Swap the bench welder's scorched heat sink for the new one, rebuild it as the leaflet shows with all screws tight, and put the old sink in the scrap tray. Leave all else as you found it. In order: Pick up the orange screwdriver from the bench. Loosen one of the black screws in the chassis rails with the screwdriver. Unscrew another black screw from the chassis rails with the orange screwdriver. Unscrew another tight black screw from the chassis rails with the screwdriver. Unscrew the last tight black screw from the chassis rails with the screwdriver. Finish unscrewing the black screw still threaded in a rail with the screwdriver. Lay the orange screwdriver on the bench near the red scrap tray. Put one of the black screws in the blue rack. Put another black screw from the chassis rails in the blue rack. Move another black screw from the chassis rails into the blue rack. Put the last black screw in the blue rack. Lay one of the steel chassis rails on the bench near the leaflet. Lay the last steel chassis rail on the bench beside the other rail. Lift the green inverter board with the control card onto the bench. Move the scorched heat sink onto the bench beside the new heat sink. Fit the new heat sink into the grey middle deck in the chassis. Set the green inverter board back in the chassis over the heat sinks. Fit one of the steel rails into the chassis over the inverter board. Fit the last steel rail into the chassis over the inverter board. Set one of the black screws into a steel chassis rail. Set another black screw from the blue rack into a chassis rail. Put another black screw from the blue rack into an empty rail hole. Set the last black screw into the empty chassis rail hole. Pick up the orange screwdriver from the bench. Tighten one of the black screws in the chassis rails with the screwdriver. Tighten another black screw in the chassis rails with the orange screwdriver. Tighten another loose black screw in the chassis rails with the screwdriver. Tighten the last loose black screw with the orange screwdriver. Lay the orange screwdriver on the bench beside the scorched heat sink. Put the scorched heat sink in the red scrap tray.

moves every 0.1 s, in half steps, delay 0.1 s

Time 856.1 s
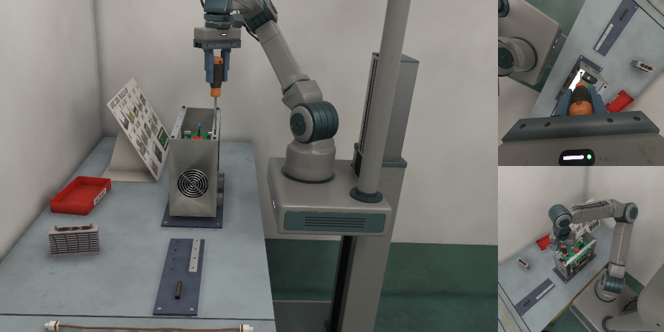C522 R482559537502600498432500426032e508523618

R500498500
hold
hold
R500500500500500500500
hold
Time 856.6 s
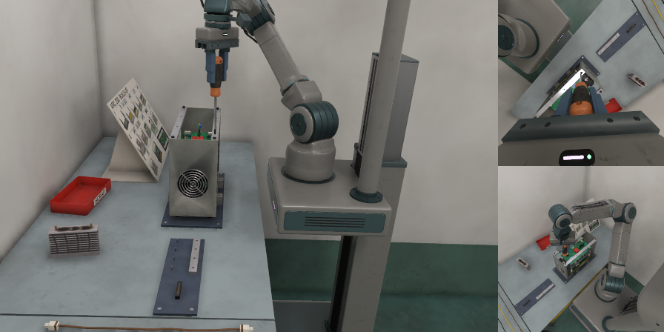C522 R482559537502600499439500421032e507523618

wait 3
R498504499
R498508499
R498508499
R498506499
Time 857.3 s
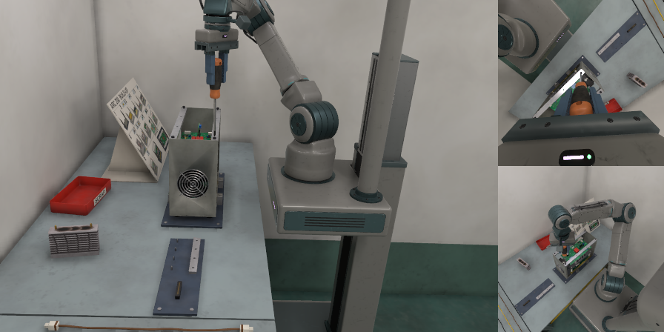C522 R482560537502600499439500421032e507524618

R498506499
R500506500500502500500
R500506500502514501500
R499504502500528503500
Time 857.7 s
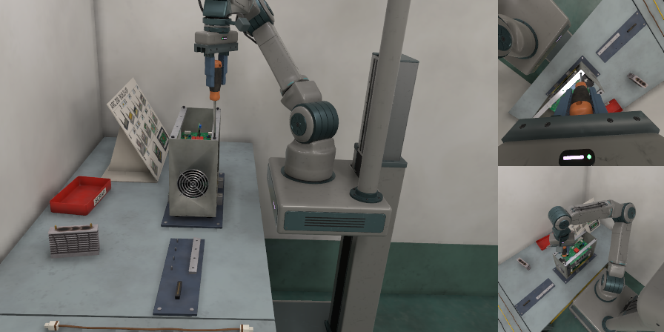C522 R482561537502600498435500424032e507523618

R499502502502536501500e535476496
R499502502500542500500
R500502500502562501500
R500502500502582501500
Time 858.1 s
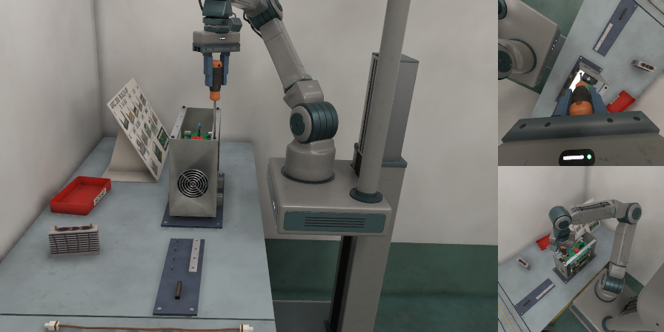C522 R482561537502600497413500450032e516518617

R500502500502590501500
R499502502502592501500
R499502502503594500500
R500504500503594500500
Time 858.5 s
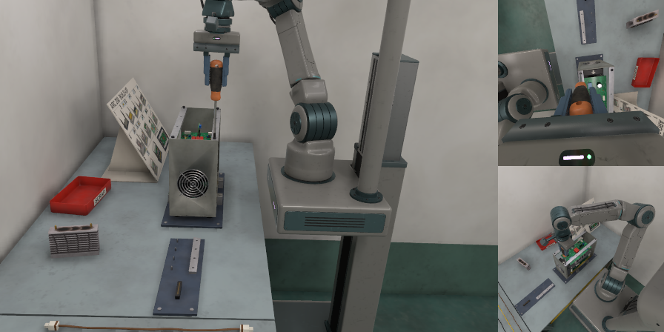C522 R482561537500600497404500526032e530509611

R500504500503592500500e562464456
R502504501502592501500
R502504501500592500500
R500504503501592498500
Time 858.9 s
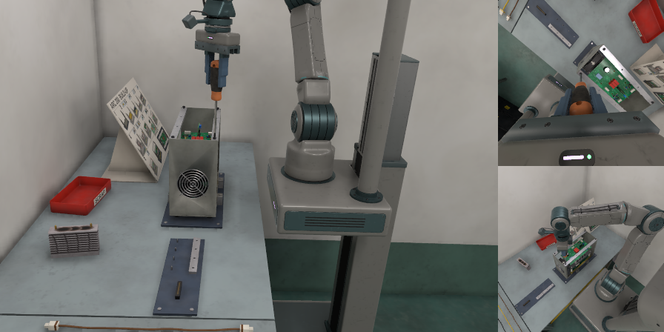C522 R483561537498600498436500577032e542502603

R499504502501592498500e538480458
R499504502501594498500e525486469
R502504501503594500500
R500504503500592500500e506498495
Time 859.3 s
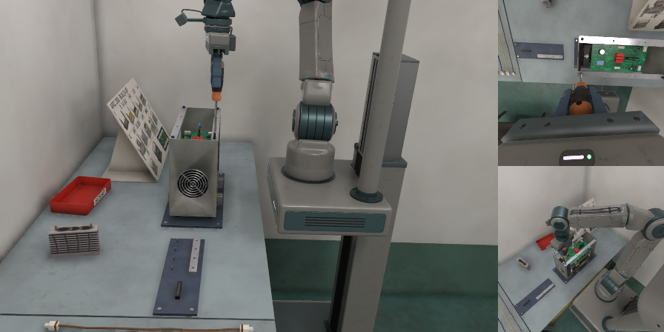C522 R482561537498600500510500600032e547499596

R502504501500592500500e496502505
R502504501501592498500e496502502
R502504501501592498500e498500499
R502504501502592501500e499502502
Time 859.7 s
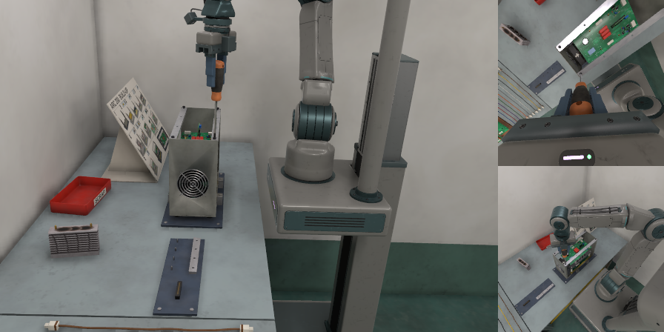C522 R482561537498600501571500570032e547500596

R502504501500594500500e501500498
R502504501500594500500e502498497
R501504498501592498500e500500500
R501504498500592500500
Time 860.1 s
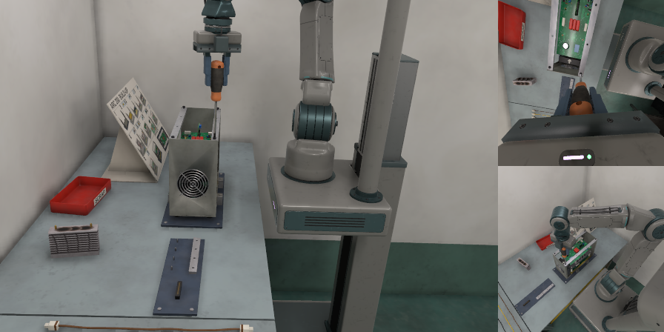C522 R482561537500600502600500508032e547500596

R502504501500592500500
R503502500502592501500
R503502500502592501500
R500504500500586500500
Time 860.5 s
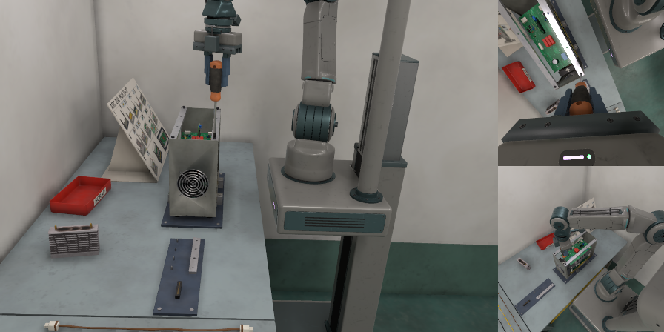C522 R482561537501600502586500449032e551498592

R500504500500554500500e513494479
R500504500501520498500
hold
hold
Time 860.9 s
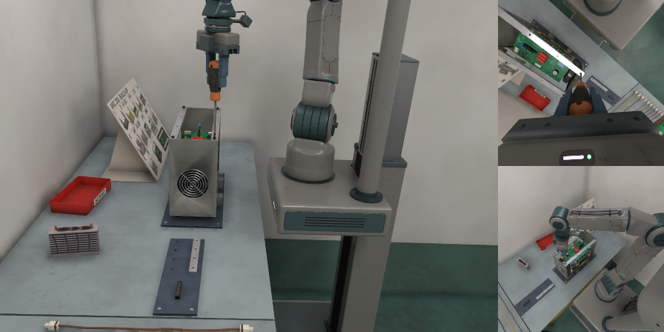C522 R482561537502600501571499429032e553498589

R502498501
R500492500
R502488501
R502486501502492501500
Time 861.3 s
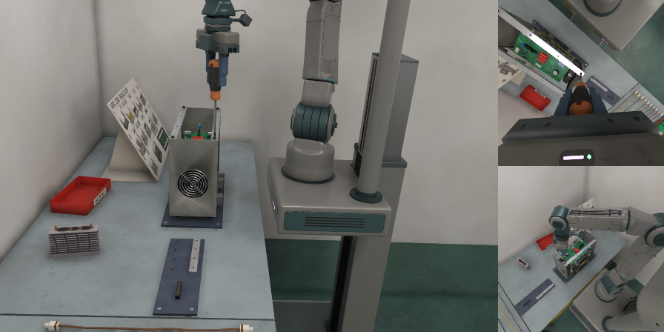C522 R482560537502600502571500430032e553498589

R502490501500460500500
R500496500500428500500
R499500502500412500500e485506521
R499500502500410500500e471512536
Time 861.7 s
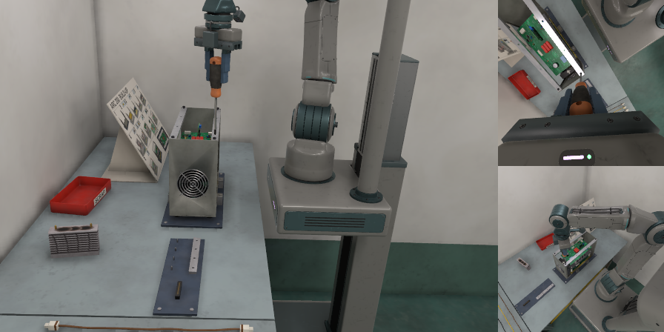C522 R482559537501600502595500468032e551499593

R498500499500410500500
R497500500498408499500
R500500500498408499500
R500500500500410500500
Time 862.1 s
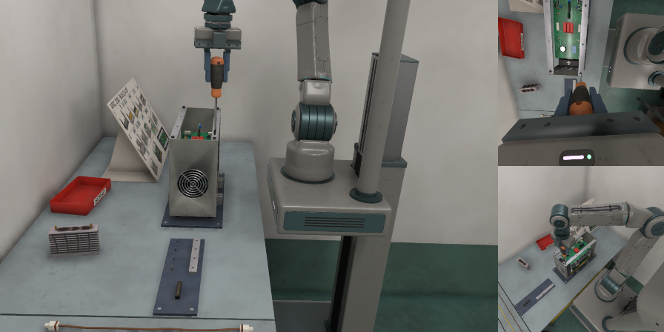C522 R483559537499600502593500536032e542502602

R497500500500410500500
R498498499500410500500
R498500499500410500500
R498500499500410500500e453524527
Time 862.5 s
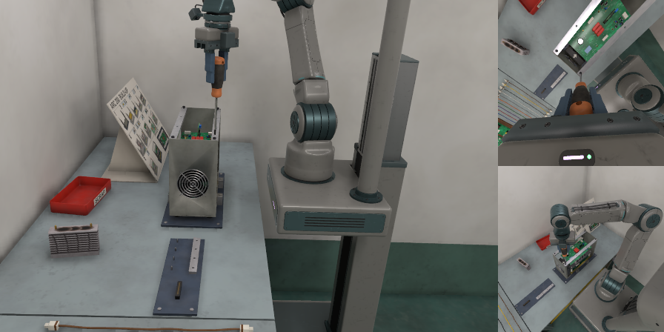C522 R482559537498600501549500587032e531508610

R498500499500408500500
R501500498500408500500
R500500500500410500500
R500498500500410500500
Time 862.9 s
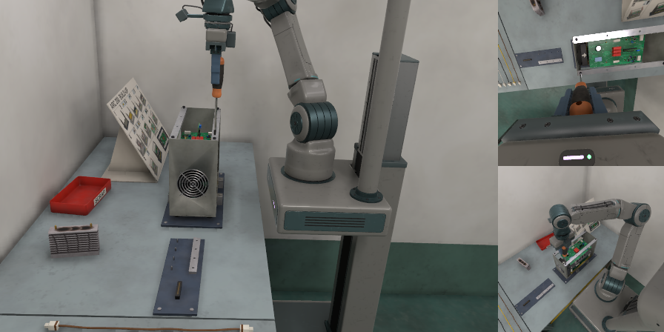C522 R482559537498600500482500598032e519515616

R501498498500410500500
R501500498500410500500e450536508
R498500499500408500500e484512501
R501498498500408500500e501498498
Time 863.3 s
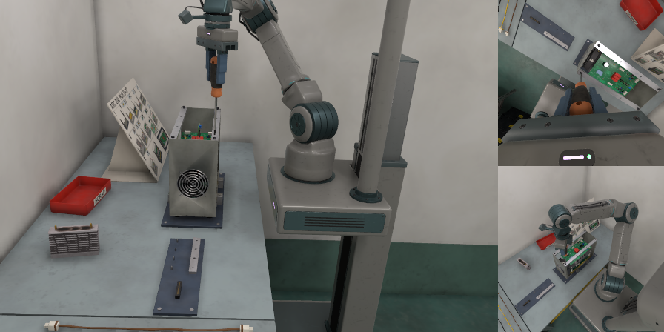C522 R482559537499600498424500565032e509522618

R503498500500410500500e500498500
R502500501500410500500e496502499
R500500500500408500500e497502500
R501500498500408500500e497502500
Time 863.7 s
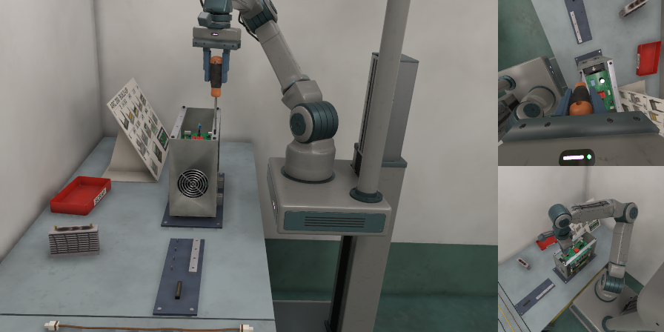C522 R482559537500600498400500501032e509522618

R500500500500410500500e506496499
R502500501500410500500e506496499
R502498501500408500500e499502502
R502500501499414502500e492508501
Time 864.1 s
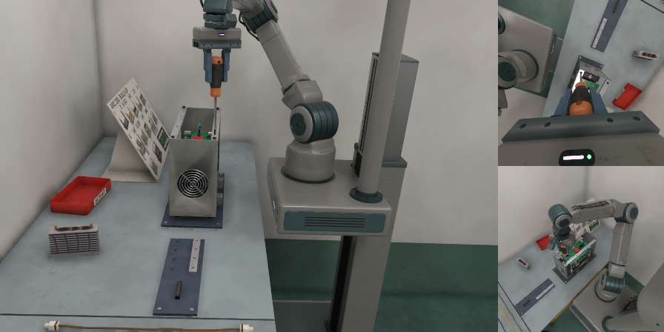C522 R482559537502600498422500437032e509522618

R500500500499448502500
R502500501500482500500
hold
hold
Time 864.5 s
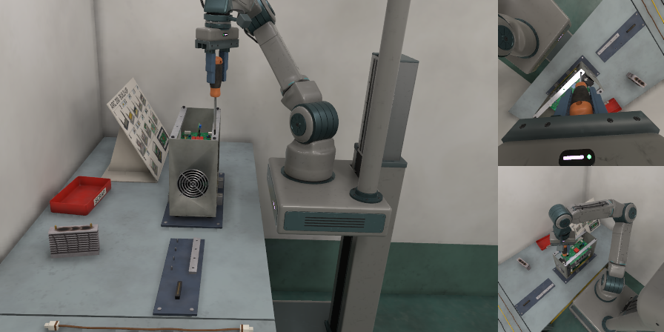C522 R482559537502600498439500421032e508523618

R500498500
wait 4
R498504499
R498508499
R498508499
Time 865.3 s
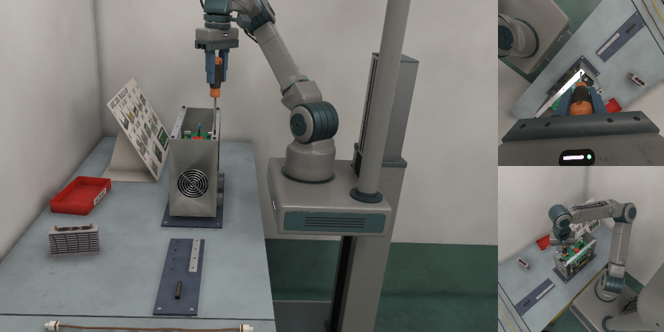C522 R482560537502600499439500421032e507523618

R498506499
R500506497
R501506498500502500500
R500504500500514500500
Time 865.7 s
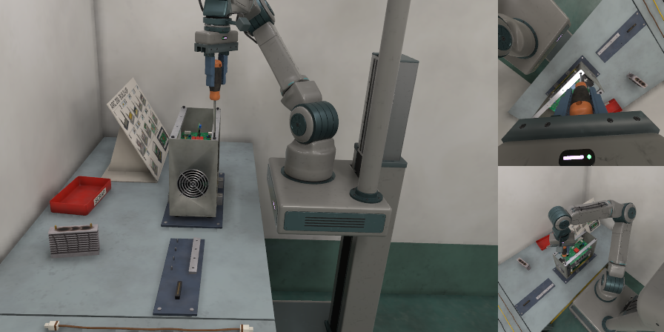C522 R482561537502600499437500422032e507524618

R498502499499528502500
R498502499500536500500
R500502500502542501500
R500502500500560503500
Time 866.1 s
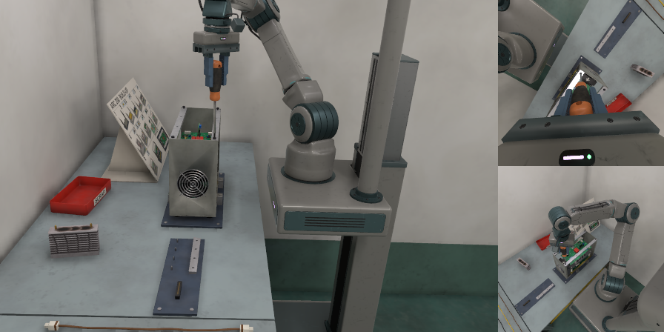C522 R482561537502600498420500440032e513519617

R500502503499580502500
R500502503500590500500
R499504502501592498500e572452466
R499504502503594500500
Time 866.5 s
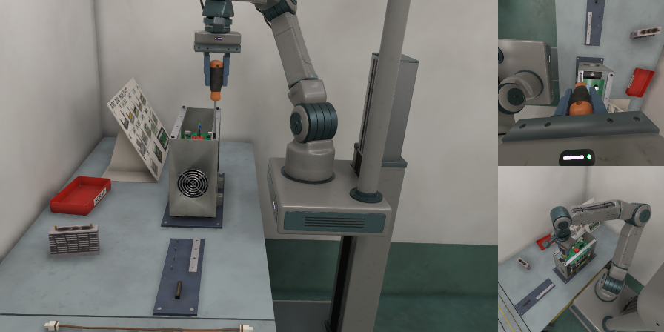C522 R482561537500600497400500500032e527510613

R500504500503594500500
R499504502503592500500
R499502502503592500500
R500502503502592501500
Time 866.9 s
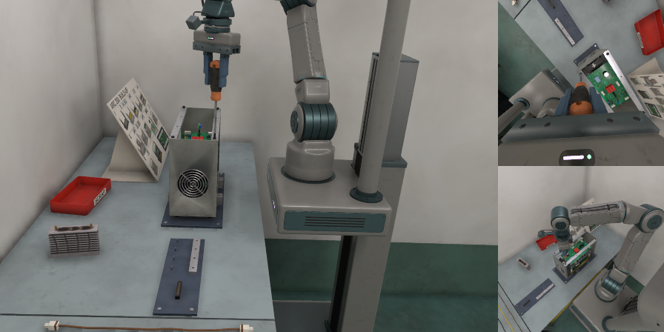C522 R482561537499600498424501565032e539503604

R502502501502592501500e545480459
R500502503501592498500
R500502503501592498500
R500502503503592500500e515492483
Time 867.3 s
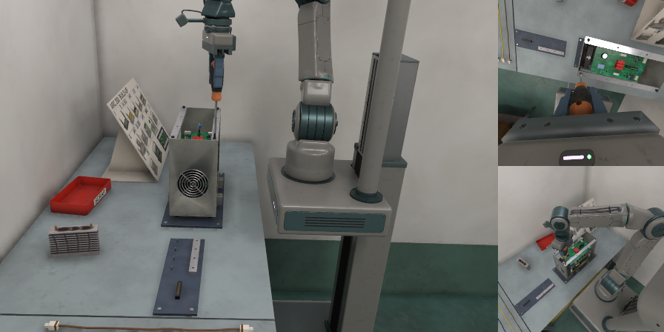C522 R482561537498600499492501600032e547500597

R500502503502592501500e502498497
R500502503500592500500e499500502
R500502503500592500500e500500500
R500502500503592500500e498500499
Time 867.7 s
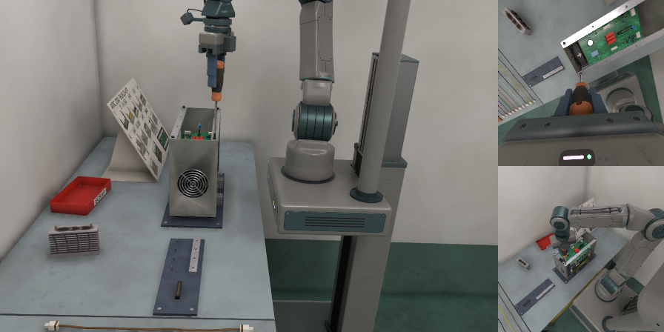C522 R482561537498600501558501581032e547500597

R500502500503592500500e494502501
R500502503500592500500
R500502503500592500500e506498499
R502502501502594501500e498500503
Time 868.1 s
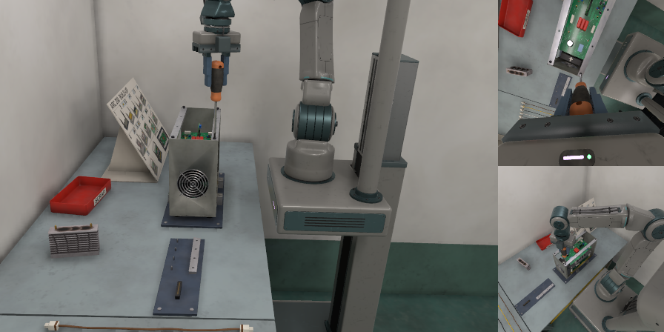C522 R482561537500600501594500533032e548500596

R500502500502592501500
R502502501502592501500
R503502500502594501500
R500502500502592501500
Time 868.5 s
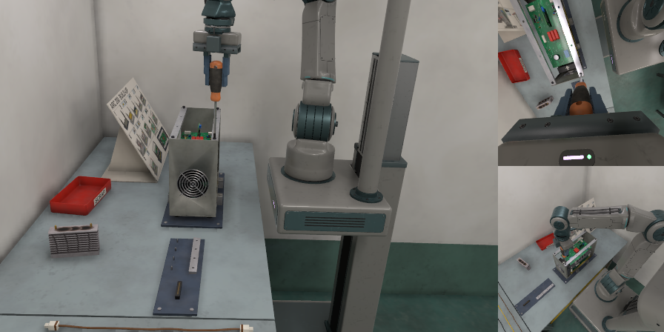C522 R482561537501600502593500464032e550499593

R499502502500586500500
R499502502502554501500
R500502500502518501500
hold
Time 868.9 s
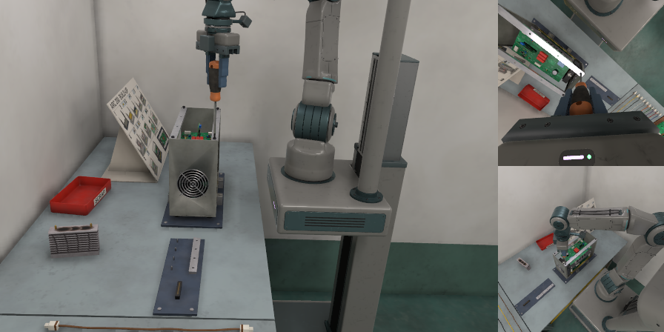C522 R482561537502600501571499430032e552498591

hold
R499496502e506498492
R500490500
R502486501502500501500
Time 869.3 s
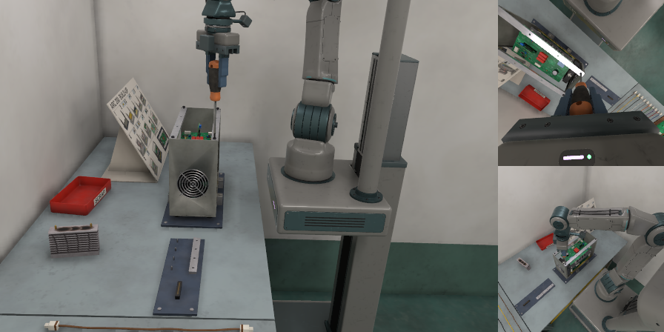C522 R482560537502600501571500430032e553498590

R502488501502494501500
R500492500500462500500
R500496500500426500500
R499500502500412500500
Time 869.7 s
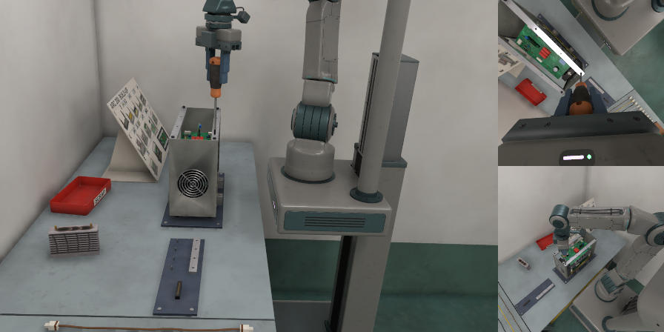C522 R482559537501600502588500453032e551498592

R499500502500410500500e468512534
R497500500500410500500
R497500500500408500500
R499500502501408498500
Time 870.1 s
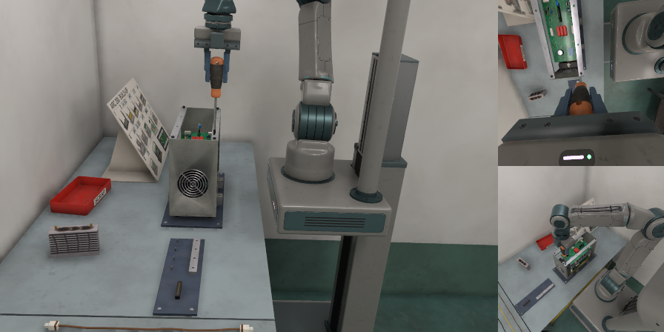C522 R482559537499600502596500528032e544501600

R500500500501410498500
R498498499500410500500
R499498502500410500500
R499500502498410499500
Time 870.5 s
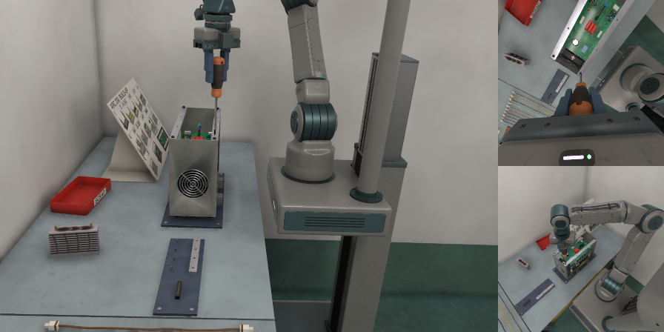C522 R482559537498600502563500577032e534506608

R498500499500410500500e452528529
R500500497500408500500
R501500496500408500500
R498500499500410500500
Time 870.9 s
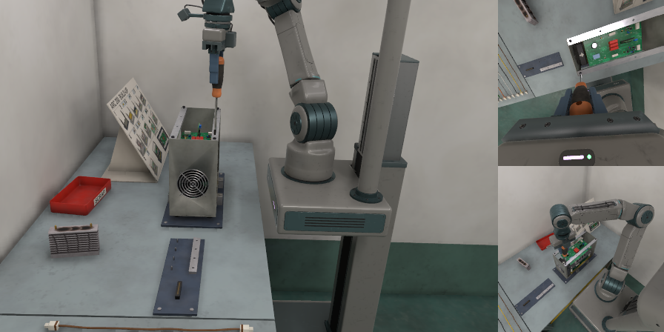C522 R482559537498600500499500600032e522513615

R500500500500410500500
R501498498500410500500
R501500498500410500500e461526506
R501500498500408500500e484508501
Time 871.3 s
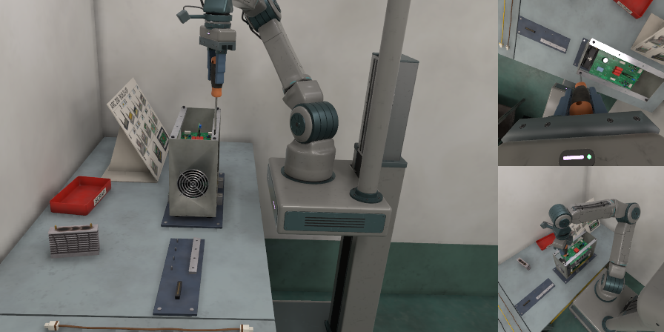C522 R482559537498600498436500577032e510521618

R503500500502408501500e493502500
R500500500500410500500e494504498
R500500500500410500500e496504499
R503500500500408500500e497502500
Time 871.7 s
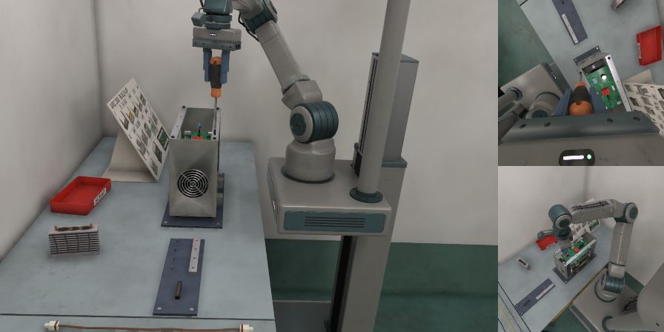C522 R482559537500600498402500519032e509522618

R503500500500408500500e497500500
R500500500500410500500e506496499
R500500500500410500500e506496499
R501500498500408500500e498502499
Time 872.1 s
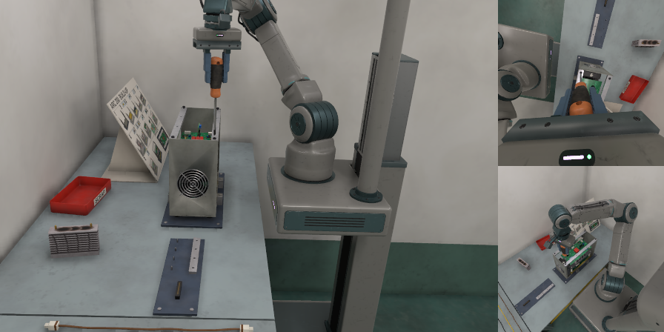C522 R482559537501600498417500445032e509522618

R500500500500414500500e492506501
R499500502500448500500
R502500501500482500500
hold
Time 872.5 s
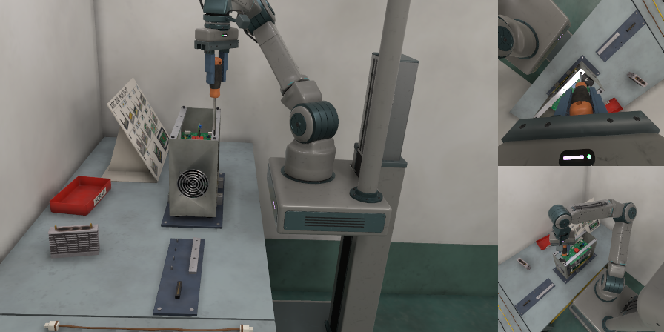C522 R482559537502600499439500421032e507523618

hold
R500498500
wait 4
R501504498
R500508497
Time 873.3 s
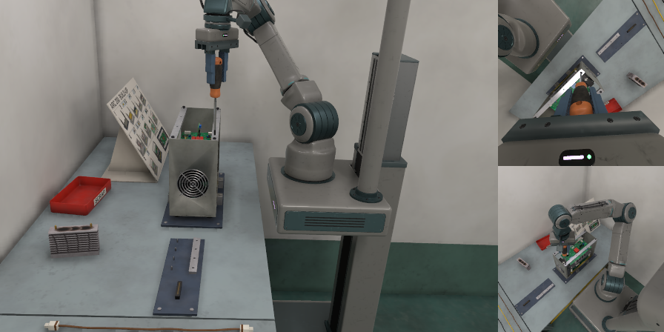C522 R482560537502600499439500421032e507523618

R500508497
R500506500
R500506500
R500506500500502500500
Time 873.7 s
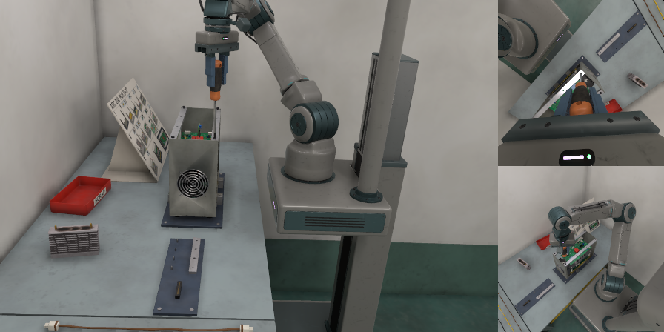C522 R482561537502600499439500421032e507524618

R500504500500514500500
R500504500500528500500
R500502500500536500500
R500502500500542500500
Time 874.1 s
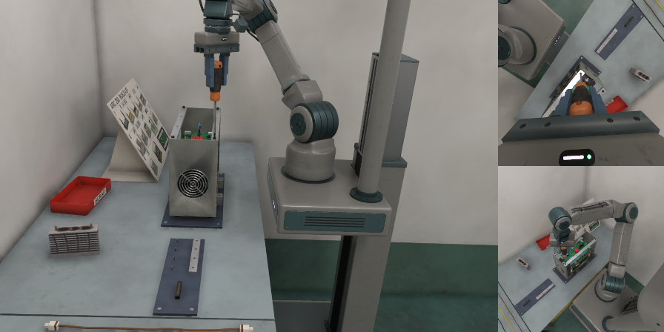C522 R482561537502600498423500436032e511521618

R500504500500558500500
R500504500502578501500
R500504500502586501500
R500504500500588500500
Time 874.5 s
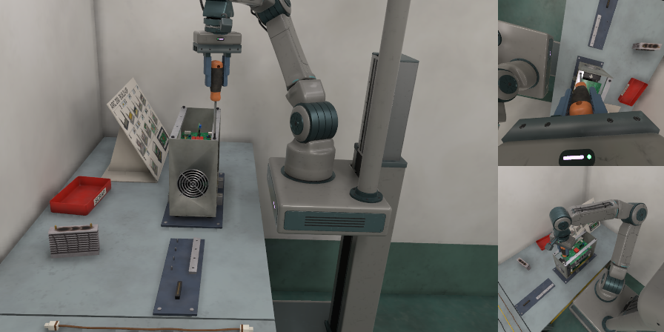C522 R482561537500600497402500479032e522513615

R499504502501590498500e568458465
R499502502501590498500
R500502500503588500500
R502502501503588500500
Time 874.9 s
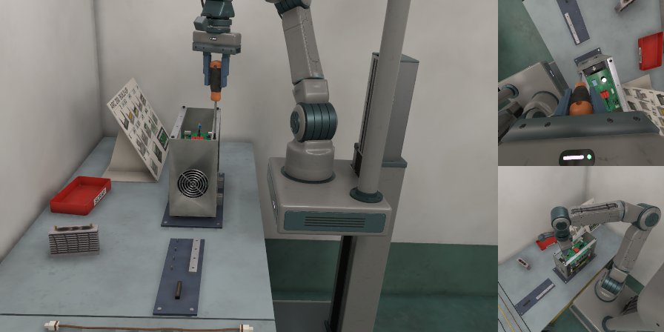C522 R482561537499600497410500544032e535505607

R500502503501588498500
R500502503501588498500e545478459
R500502503501588498500
R502504501503582500500
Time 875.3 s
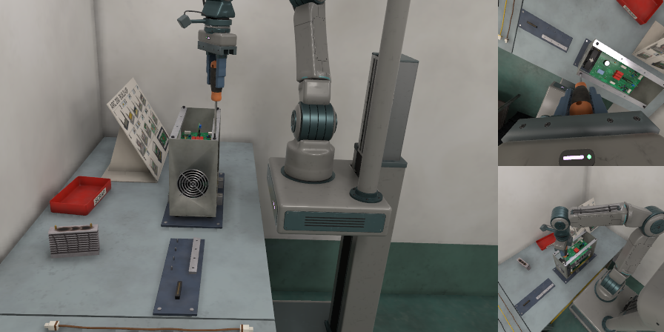C522 R482561537498600498457500590032e544501600

R500504500501550498500
R499504502501518498500
hold
hold
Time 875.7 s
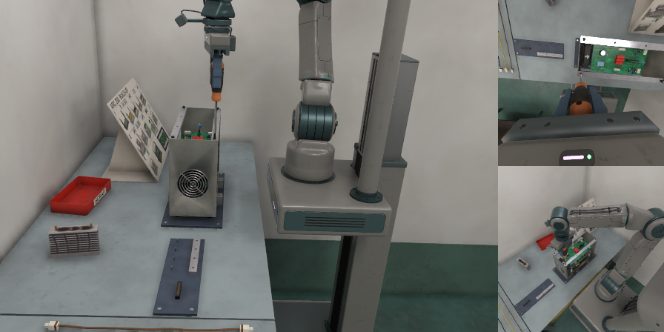C522 R482561537498600499479500598032e546500597

R502504501500532500500e504498498
R500502503500568500500e506498495
R500502503501582498500e502500497
R500504500501582498500e497500500
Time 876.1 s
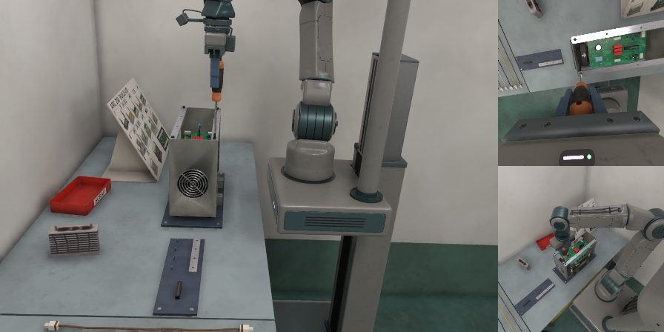C522 R482561537498600500520501598032e547500596

R502504501502582501500e501498498
R500504503502582501500e500500500
R500504503500582500500e500500500
R500502503500582500500e501500498
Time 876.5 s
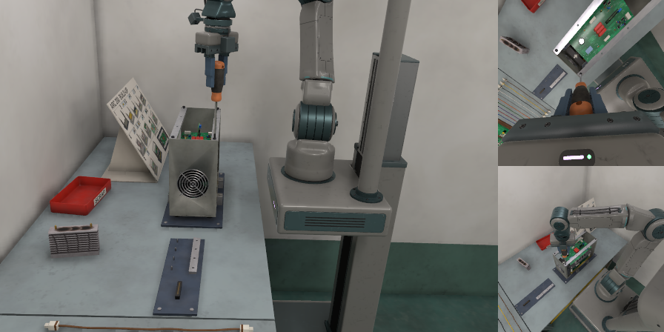C522 R482561537499600501573500568032e547500597

R502504501500582500500e499500502
R502504501503582500500e500500500
R502504501501582498500e500500500
R500502503500582500500
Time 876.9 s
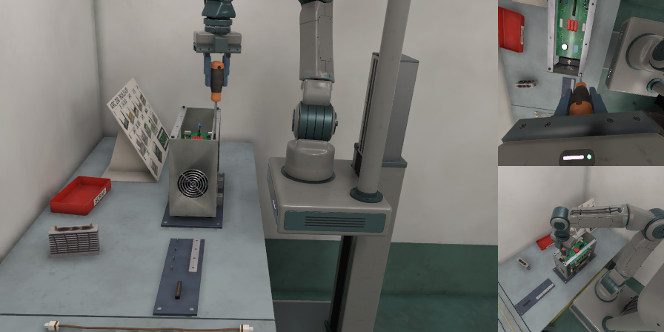C522 R482561537500600502600500505032e547500597

R502502501500582500500
R500502500503576500500
R500502500503548500500
hold
